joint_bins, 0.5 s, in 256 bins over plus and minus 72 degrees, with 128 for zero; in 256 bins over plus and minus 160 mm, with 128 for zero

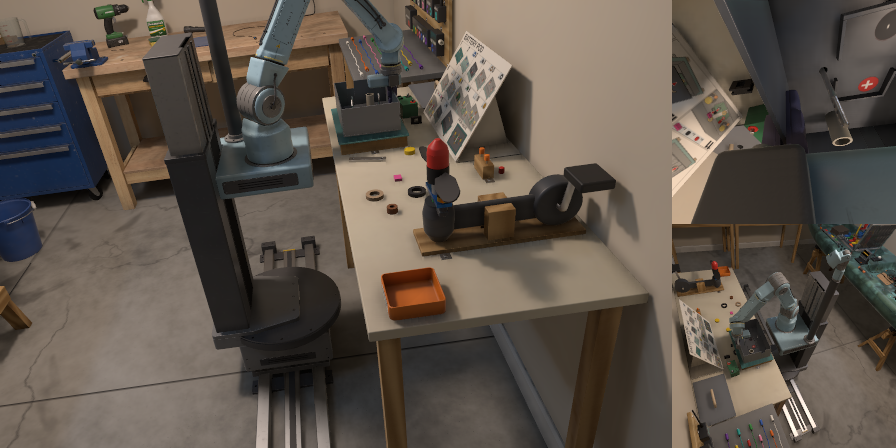R joints -35 28 -25 119 7 44 77, 474 115 924, -1 -1 -100, -100 0 1, 2. Torso joints 500. Base. Camera 214 -1606 1539, 1 85 -52, 99 -8 -11

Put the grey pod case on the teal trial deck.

128 128 128 129 129 126 129 58 128 128 128 128
